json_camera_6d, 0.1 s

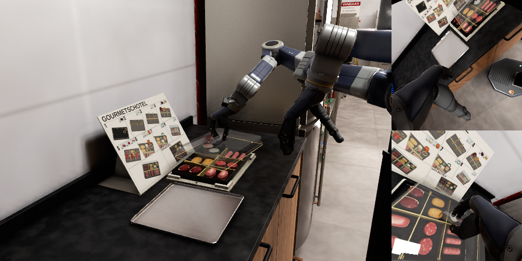R 97 24 1277, 3 95 32, -77 -18 62, 18, tips 15 29 124, 25 62 126, 7 63 125, -10 40 59, -20 38 54. L 281 30 770, 34 94 10, 78 -23 -58, 96, tips 15 12 123, 21 -106 124, 4 -106 125, -13 -107 122, -28 -104 102. Base. Camera 549, -3 -95 -31
{"right": {"position": [0.097, 0.024, 1.277], "rotation": [-0.641, 0.265, -0.720, -0.767, -0.183, 0.615], "gripper": 0.018, "thumb": [0.015, 0.029, 0.124], "index": [0.025, 0.062, 0.126], "middle": [0.007, 0.063, 0.125], "ring": [-0.010, 0.040, 0.059], "little": [-0.020, 0.038, 0.054]}, "left": {"position": [0.281, 0.030, 0.770], "rotation": [0.520, -0.273, 0.809, 0.783, -0.226, -0.579], "gripper": 0.096, "thumb": [0.015, 0.012, 0.123], "index": [0.021, -0.106, 0.124], "middle": [0.004, -0.106, 0.125], "ring": [-0.013, -0.107, 0.122], "little": [-0.028, -0.104, 0.102]}, "base": [0.000, 0.000, 0.000]}

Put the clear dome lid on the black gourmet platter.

{"right": {"position": [0.077, 0.032, 1.262], "rotation": [-0.551, 0.283, -0.785, -0.834, -0.152, 0.530], "gripper": 0.003, "thumb": [0.018, 0.058, 0.114], "index": [0.022, 0.046, 0.120], "middle": [0.006, 0.050, 0.119], "ring": [-0.010, 0.040, 0.059], "little": [-0.020, 0.038, 0.054]}, "left": {"position": [0.281, 0.030, 0.770], "rotation": [0.520, -0.273, 0.809, 0.783, -0.225, -0.579], "gripper": 0.096, "thumb": [0.015, 0.012, 0.123], "index": [0.021, -0.106, 0.124], "middle": [0.004, -0.106, 0.125], "ring": [-0.013, -0.107, 0.122], "little": [-0.028, -0.104, 0.102]}, "base": [0.000, 0.000, 0.000]}
